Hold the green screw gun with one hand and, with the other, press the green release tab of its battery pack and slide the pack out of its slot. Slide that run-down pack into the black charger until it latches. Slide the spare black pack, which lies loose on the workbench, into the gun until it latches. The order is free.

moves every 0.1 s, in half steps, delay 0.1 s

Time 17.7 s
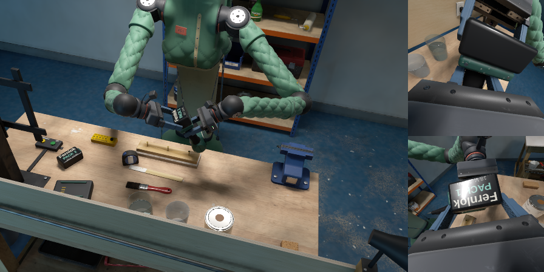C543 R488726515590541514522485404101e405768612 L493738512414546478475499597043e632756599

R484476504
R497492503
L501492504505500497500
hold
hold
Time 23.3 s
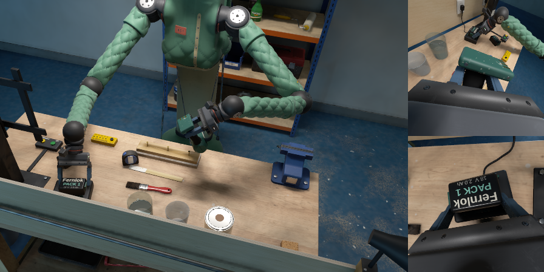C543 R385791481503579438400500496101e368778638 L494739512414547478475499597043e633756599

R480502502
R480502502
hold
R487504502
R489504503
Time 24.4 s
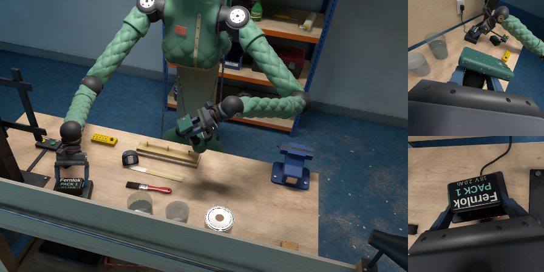C543 R383790481503579438400500495103e367778638 L493739512414547479475499597043e633756599

hold
R502492507 L503492505
R499478516e510502495
R498466529
R497462539500504500500
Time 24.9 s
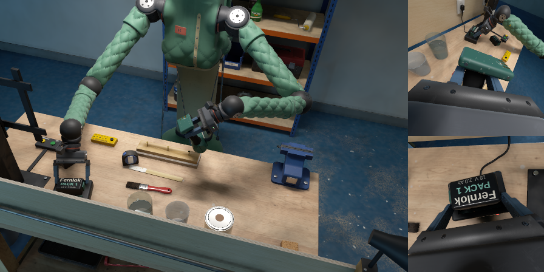C543 R383787484503579438400500495110e366779640 L494739512414547478475499597043e633756599

R492464546502508499500
R487478557507516496500
R483490564512526495474 L501494502
R481498569514530496500 L501494502
R481498569514530496500
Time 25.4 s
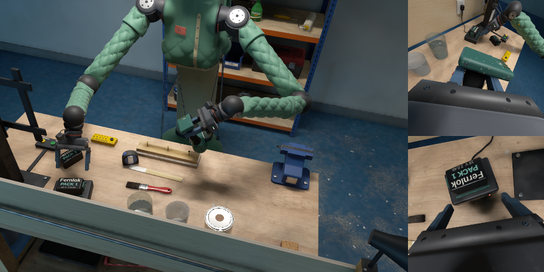C543 R380783499495583444401503513110e361781647 L494739512414547478475499597043e633756599

R482494566512530495500
R483494562511530497500e489498509
R485494554511526497500e477480506
R487492548512524495500e468468503
R485488554512526495500e459458504
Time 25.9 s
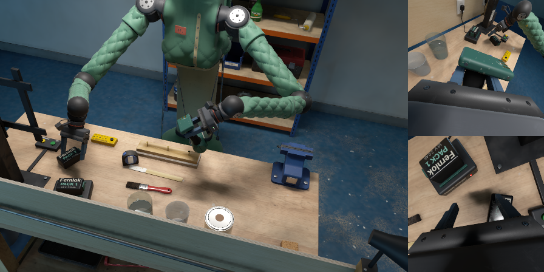C543 R376781515484589456408503540084e353779653 L494739512414547478475499597043e633756599

R486490560514530496500e456454507
R484488560514530496500e463456505
R486488559514528496500e469462505
R488490545510522495500e482472499
R493492529507514496500e489480496
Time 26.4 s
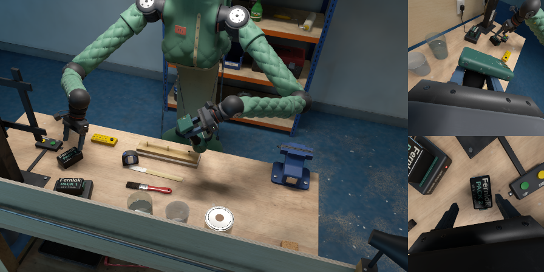C543 R372779529478593470421501561084e343770657 L494739512414547478475499597043e633756599

R497496516504508499500e494482492
R498496508e496484493
Re500490492
R499498504501500498500
hold
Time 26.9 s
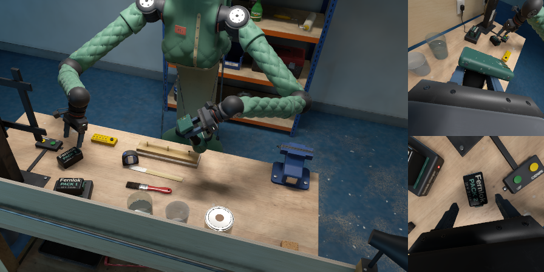C543 R372779531478594474424500565084e339765658 L494739512414547478475499597043e633756599

hold
hold
hold
R501498502
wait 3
R495516496
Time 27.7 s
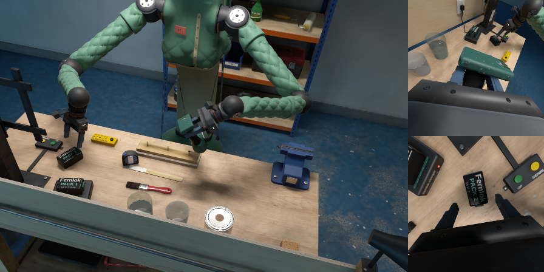C543 R372779531478594474424500565084e339765658 L494739512414547478475499597043e633756599

R488536490
R486546490
R486542490
R490536491
R492530493
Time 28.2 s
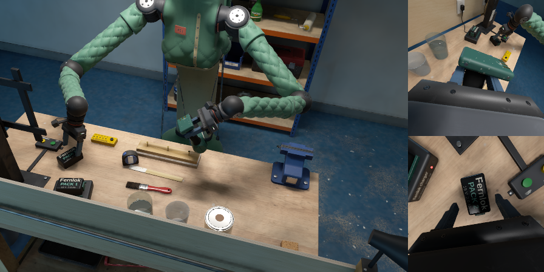C543 R369791528478594474424500565084e340768659 L494739512414547478475499597043e633756599

R491528495
R494528494
R494526494
R493522496
R496510499
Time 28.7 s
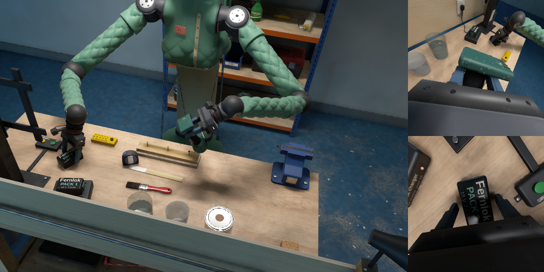C543 R367798526478594474424500565084e341770659 L494739512414547478475499597043e633756599

hold
hold
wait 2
R499496502500500500460
R499496502500500500460
R499498504500500500460
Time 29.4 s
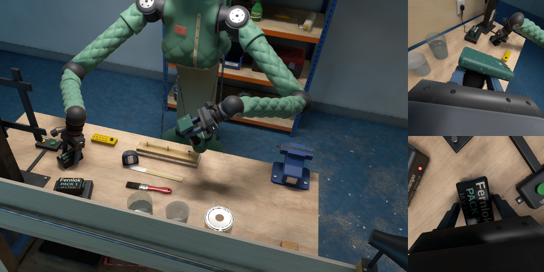C543 R367799525478594474424500565059e341770659 L494739512414547478475499597043e633756599

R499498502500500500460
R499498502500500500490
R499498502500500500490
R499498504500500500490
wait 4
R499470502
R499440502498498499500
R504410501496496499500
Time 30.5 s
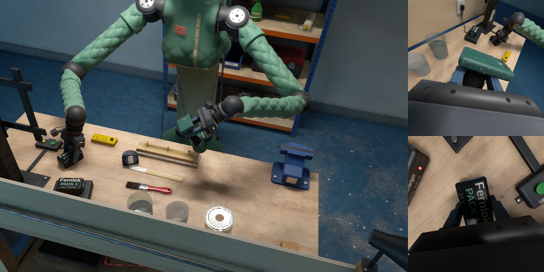C543 R367796525478594474424500565060e341768658 L494739512414547478475499597043e633756599

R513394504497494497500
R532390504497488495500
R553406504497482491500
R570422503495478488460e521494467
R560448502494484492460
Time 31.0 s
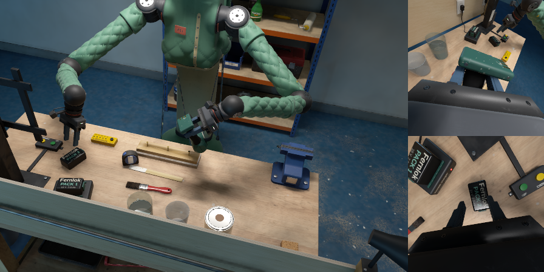C543 R376770526486594469417507555050e340762653 L494738512414547478475499597043e633756599

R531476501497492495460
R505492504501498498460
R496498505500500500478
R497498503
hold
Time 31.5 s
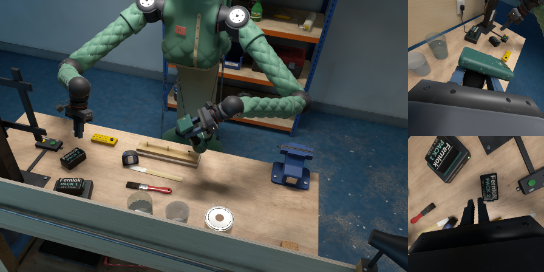C543 R382765526491594467414510550000e341762652 L494739512414547478475499597043e633756599

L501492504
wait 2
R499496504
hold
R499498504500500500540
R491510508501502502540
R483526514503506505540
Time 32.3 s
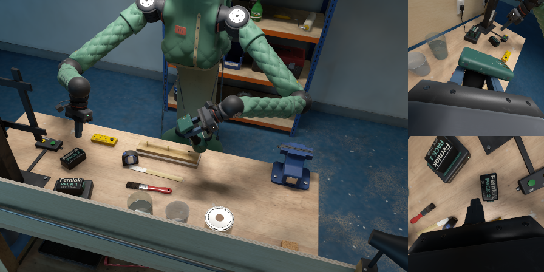C543 R382766526490594467414509551004e341762652 L494738512414547478475499597043e633756599

R476542518504508507540
R473550521503510509540
R476544518504508507529
R483528514503506505500
R489512509
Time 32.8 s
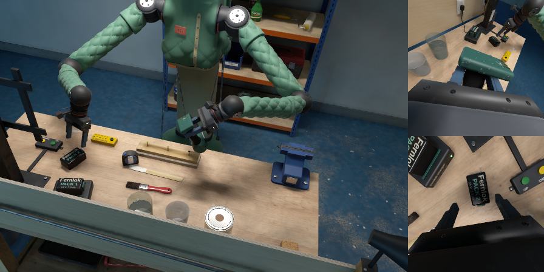C543 R375778530481594471418501558084e339764657 L494738512414547478475499597043e633756599

R496504505501502502500
R499500504
R499498502500500500500
hold
hold
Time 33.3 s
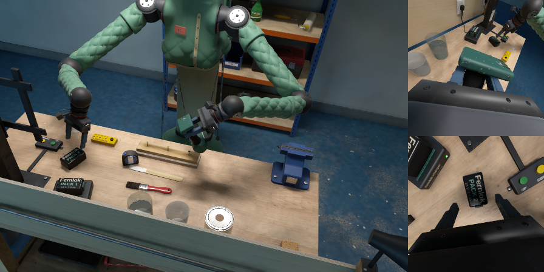C543 R375779530480594472419500558084e339765658 L494738512414547478475499597043e633756599

R496516499
R492536491
R489546488
R489544488
R490536491
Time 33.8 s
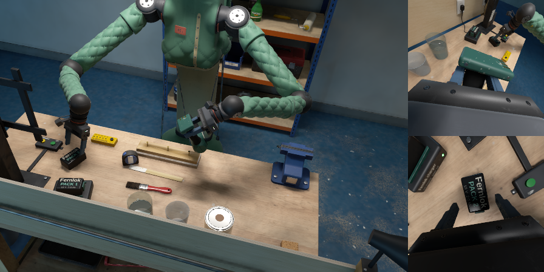C543 R373789527480594472419500558084e340767658 L494739512414547478475499597043e633756599

R492530493 L501492504
R491526495
R493526496
R494526494
R495522494
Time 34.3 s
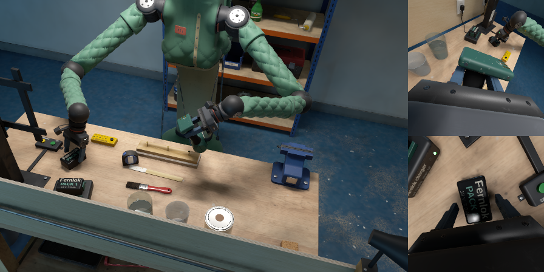C543 R371797525480594472419500558084e341770658 L494738512414547478475499597043e633756599

R496512499
hold
hold
hold
R499496502500500500460
R499496502500500500460
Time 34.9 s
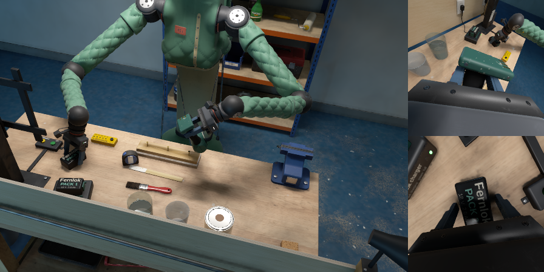C543 R370799525480594472419500558084e342770658 L494738512414547478475499597043e633756599

R499496502500500500460
R499498502500500500460
R499498502500500500490
R499498502500500500490
R499498504500500500490
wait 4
R499470502501498498500
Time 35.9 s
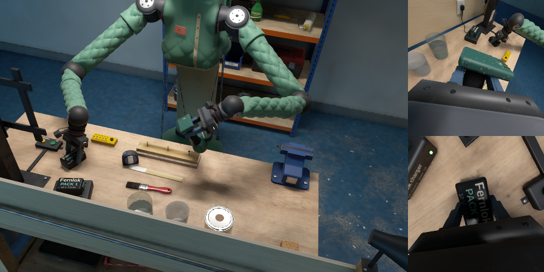C543 R370799524480594472419500558060e342770658 L494738512414547478475499597043e633756599

R501440502499498498500
R504410501496496499500
R511396504499494498500e505474470
R528394504497490495500
R549400503494486492500
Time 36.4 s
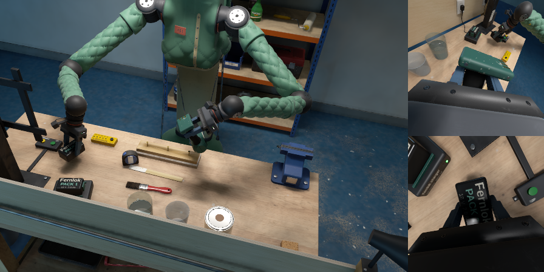C543 R373780524483594471416502555060e340763655 L494738512414547478475499597043e633756599

R566416503495482490500
R576424504495478488500
R584426507493478488500
R582428506493478488500
R584424507493478488500
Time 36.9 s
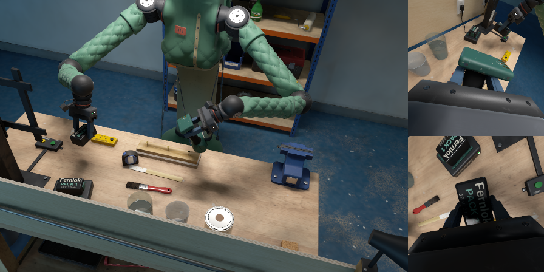C543 R393759525499593464408514538060e343760648 L494738512414547478475499597043e633756599

R584424507493478488500
R581428508493478488500e538498459
R582426506493478488500
R584426507493478488500
R583426509493478488500
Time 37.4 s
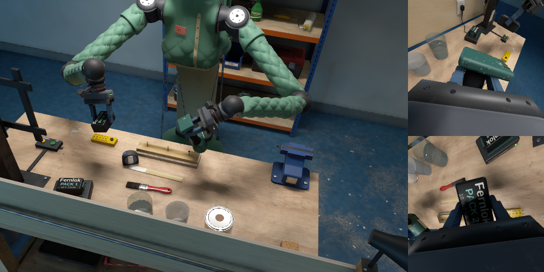C543 R416740526518590460405526516060e351757638 L494738512414547478475499597043e633756599

R581426508493478488500
R579426508493478488500
R583430509493478488500
R587436510493480488500e554496454
R595450512493480488500
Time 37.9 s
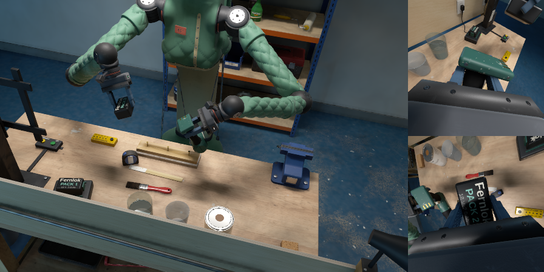C543 R437723527534585461407536497060e359753629 L494738512414547478475499597043e633756599

R601462512495482490500
R601478510496486493500
R605492511497486491500
R599502512496488493500e565524474
R595506512496490493500
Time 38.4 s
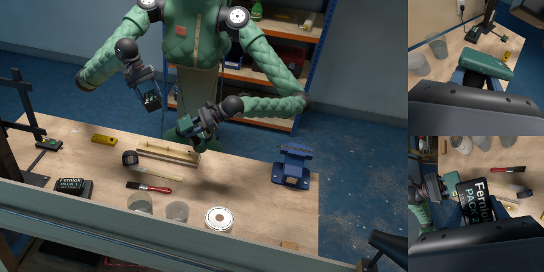C543 R468716529549580464413544479060e377755617 L494738512414547478475499597043e633756599

R572504510497492495500
R546500508497494497500
R521498506
R508496507
R501494504
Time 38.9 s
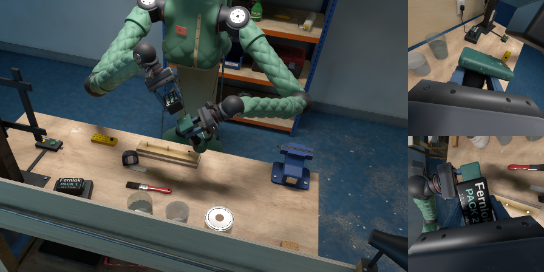C543 R483718531553578465415546474060e384757614 L494738512414547478475499597043e633756599

hold
hold
hold
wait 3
R494494505
hold
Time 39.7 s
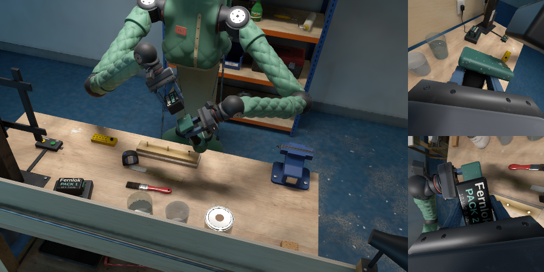C543 R483718531553578465415546474060e384757614 L494738512414547478475499597043e633756599

R496494505
hold
hold
R509504486
R521512467
R525516460
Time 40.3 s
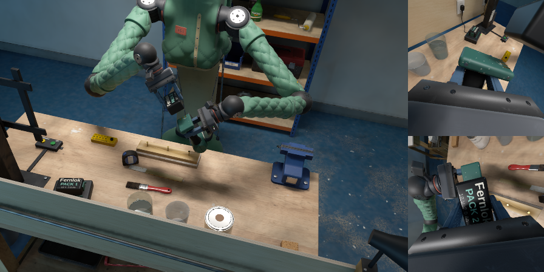C543 R484719528553578465415546474060e386757613 L494738512414547478475499597043e633756599

R524518461
R520518475
R514514488
R511510493
R511510493
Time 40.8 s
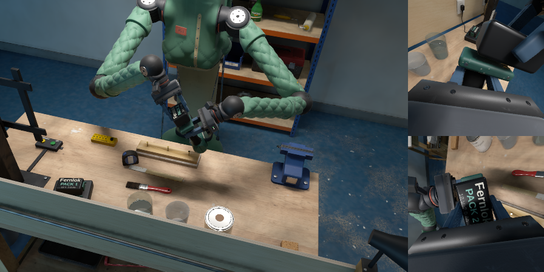C543 R490725520553578465415546474060e391757611 L494738512414547478475499597043e633756599

R509504492
R507502492
R505500491
R505500489e524500491
R505500489
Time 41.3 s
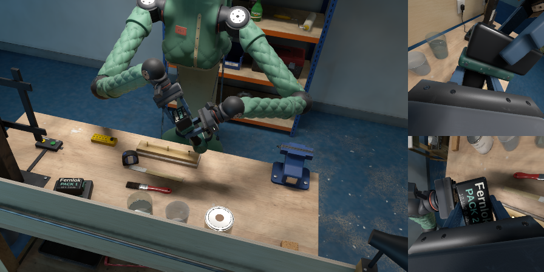C543 R492726516553577465415546474060e393757610 L494739512414547478475499597043e633756599

R505500491
R504500495
hold
R502502501
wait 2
R499496502500500500500
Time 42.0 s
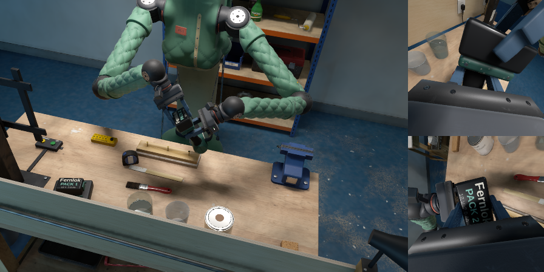C543 R493725514553577465415546474060e394756610 L494739512414547478475499597043e633756599

R497490503
R494486505
R493484504499500498500
hold
R495486503
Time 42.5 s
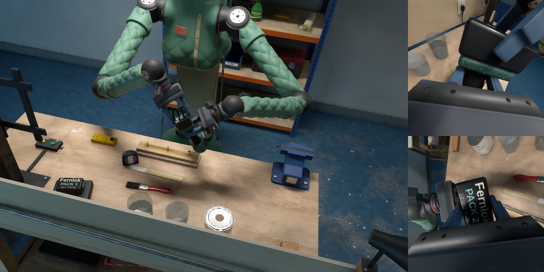C543 R492724515553577466416546473060e394755609 L494738512415547478475499597043e633756599

R495488503
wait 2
R497492503
R501498502501500498525
R501500502
hold
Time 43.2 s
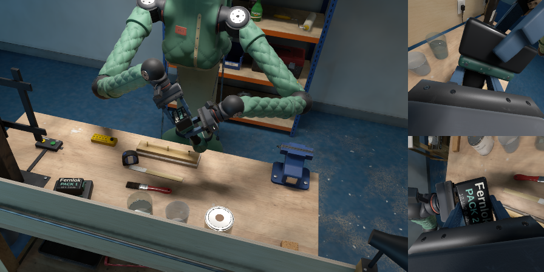C543 R492725515553577466416547473060e394756609 L494738512414547478475498597043e633756599

hold
hold
hold
R496492505
R484476512
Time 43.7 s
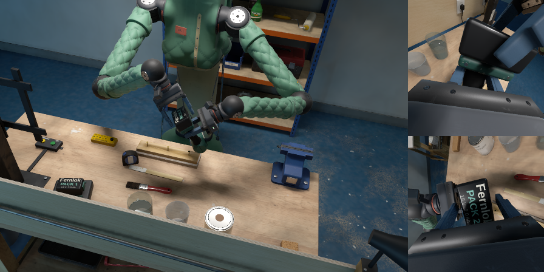C543 R492725515554577466416547473085e394756609 L494739512415547478475499597043e633756599

R468458522499500502500
R450444533501504504500
R435442541501508509500 L503490503504498499500
R426458544503512518500e461468505 L521492494506490500500
R423480546505518525500e455468509 L545494482509482499500
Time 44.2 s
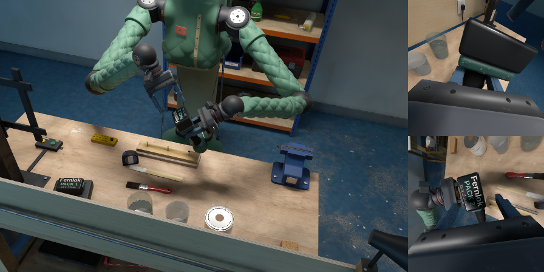C543 R478713523546581464411541479085e384748611 L496739511415547476472498596043e634755600

R426488544506520527500e433440513 L570496471512474495500
R424490544508522528500e414414520 L582494464514468496500
R420490542508522528500e413404526 L584494465514464496500
R419490544508520528500e418396529 L586494466512464493500
R421488545509520526500e427396532 L586494466512466495500
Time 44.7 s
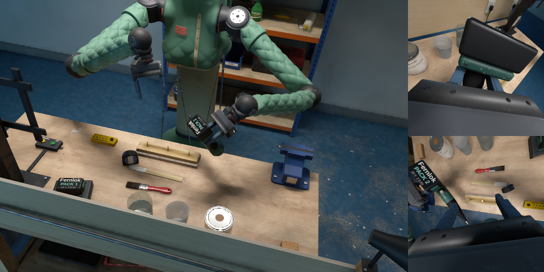C543 R457711534515592463401517500085e361725618 L517740501428553456444492582043e646748607

R426488542507520525500e443404530 L586496466514464496500
R446492532505514518500e461420524 L588504466516464496500
R463494520505510512500e474436517 L588508464516464496500e501496498
R479494513502506507500e489456509 L588516464514464496500e510502509
R491494508e497474503 L588524466513464498500e510498509
